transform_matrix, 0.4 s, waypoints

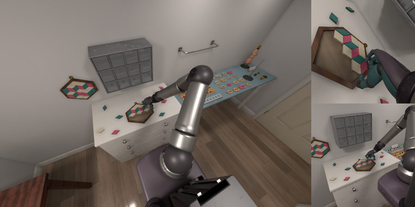R 558 -52 37, 0 -1 -100, 87 50 0, 28, tips 16 17 106, 16 77 107, 6 43 74, -10 40 65, -22 40 58. Base. Camera 12 122 796, 57 -26 -78, -42 -91 0
matrix: -0.499 0.866 -0.001 0.558 0.866 0.499 -0.006 -0.052 -0.004 -0.004 -1.000 0.037; gripper: 0.028; thumb: 0.016 0.017 0.106; index: 0.016 0.077 0.107; middle: 0.006 0.043 0.074; ring: -0.010 0.040 0.065; little: -0.022 0.040 0.058
base: 0.000 0.000 0.000

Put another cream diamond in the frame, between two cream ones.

matrix: -0.553 0.833 -0.003 0.624 0.833 0.553 0.003 -0.204 0.004 -0.001 -1.000 0.048; index: 0.016 0.076 0.107; ring: -0.010 0.041 0.066; little: -0.021 0.039 0.059
